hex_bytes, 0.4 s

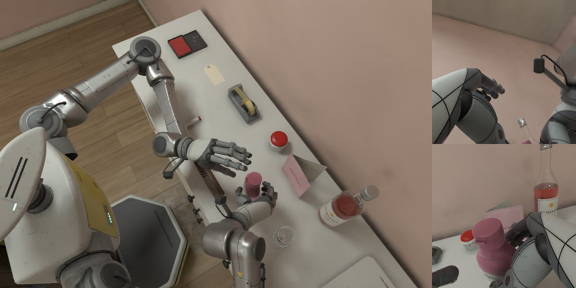R 101 838 240, -5 70 71, 100 0 7, 58, tips 12 13 134, 25 88 136, 6 85 135, -11 86 131. L 47 720 254, 89 23 -40, -22 97 7, 104, tips 9 10 133, 25 -112 135, 6 -113 135, -11 -113 131. Camera 1816, -1 91 42, 100 1 0

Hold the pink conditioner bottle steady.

7F980281B80A80380293080A83F7FF8007AB8007FF7AD8008017AE8018207FC8707FB7E67F8000800800800800800800800800800800800800
